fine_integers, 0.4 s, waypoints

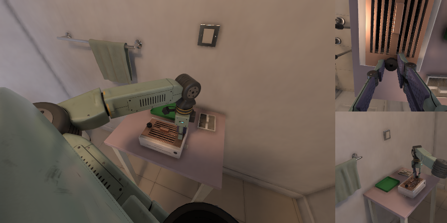R 530 213 100, 0 0 -100, 92 40 0, 25. Base. Camera 221 51 555, 58 45 -68, 62 -79 0
52986,21347,10010,-17167,-26262,-12,2548,0,0,0

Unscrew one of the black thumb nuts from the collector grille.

52978,21353,9946,-12039,-28981,-16,2298,1,3,1
